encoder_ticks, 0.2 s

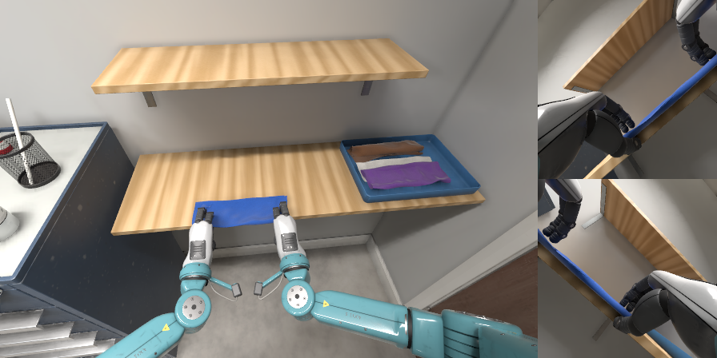R joints 25 21 -72 88 -74 -67 107, 501 -78 7, 82 -1 -58, 58 0 82, 20, tips 15 29 125, 21 63 126, 4 65 125. L joints 16 22 -58 91 -82 -55 107, 504 106 10, 82 -1 -58, -58 1 -82, 20, tips 15 -29 125, 21 -63 126, 4 -65 125. Torso joints 328. Base. Camera 140 -9 562, 67 -8 -74, -12 -99 0
2329,2285,1226,3045,1208,1285,3266,20,15,29,125,21,63,126,4,65,125,2225,2302,1389,3079,1121,1425,3268,20,15,-29,125,21,-63,126,4,-65,125,328,0,0,2048

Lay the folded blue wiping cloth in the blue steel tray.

2328,2287,1227,3052,1209,1284,3260,11,15,35,125,21,57,126,4,60,125,2224,2303,1390,3083,1122,1424,3265,11,15,-34,125,21,-57,126,4,-60,125,328,0,0,2048
